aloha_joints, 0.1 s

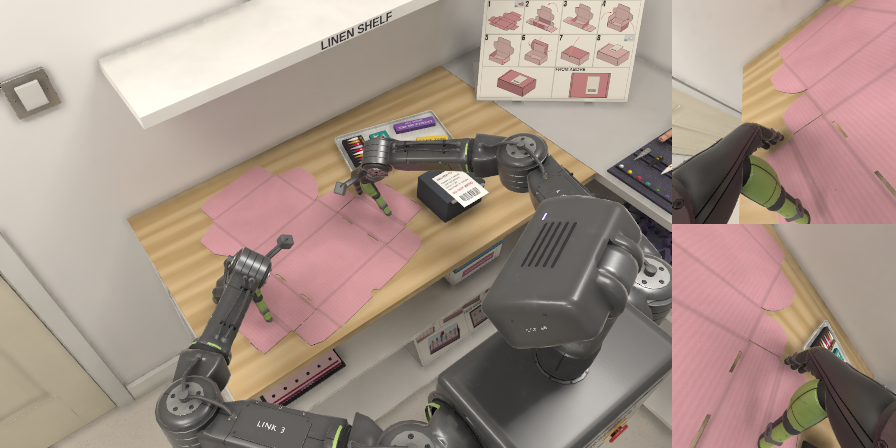R joints 89 19 -106 57 71 -66 44, 648 -180 805, -22 -21 -95, 98 -6 -21, 96, tips 15 -12 123, 21 106 124, 4 107 125, -13 107 122, -28 104 102. L joints 82 42 -93 89 59 -70 67, 571 216 804, -17 -4 -99, -96 -23 17, 96, tips 15 12 123, 21 -106 124, 4 -109 125, -13 -107 122, -28 -104 102. Torso joints 339. Base. Camera -104 391 1846, 55 -33 -77, -57 -82 -6
[1.433, 0.725, -1.626, 1.548, 1.027, -1.214, 1.178, 1.00, 0.015, 0.012, 0.123, 0.021, -0.106, 0.124, 0.004, -0.109, 0.125, -0.013, -0.107, 0.122, -0.028, -0.104, 0.102, 1.553, 0.330, -1.845, 0.995, 1.239, -1.144, 0.773, 1.00, 0.015, -0.012, 0.123, 0.021, 0.106, 0.124, 0.004, 0.107, 0.125, -0.013, 0.107, 0.122, -0.028, 0.104, 0.102, 0.339, 0.000, 0.000, 0.000]

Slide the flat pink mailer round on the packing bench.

[1.427, 0.754, -1.630, 1.606, 1.022, -1.221, 1.197, 1.00, 0.015, 0.012, 0.123, 0.021, -0.106, 0.124, 0.004, -0.106, 0.125, -0.013, -0.107, 0.122, -0.028, -0.104, 0.102, 1.584, 0.407, -1.880, 1.173, 1.223, -1.149, 0.880, 1.00, 0.015, -0.012, 0.123, 0.021, 0.106, 0.124, 0.004, 0.106, 0.125, -0.013, 0.107, 0.122, -0.028, 0.104, 0.102, 0.340, 0.000, 0.000, 0.000]
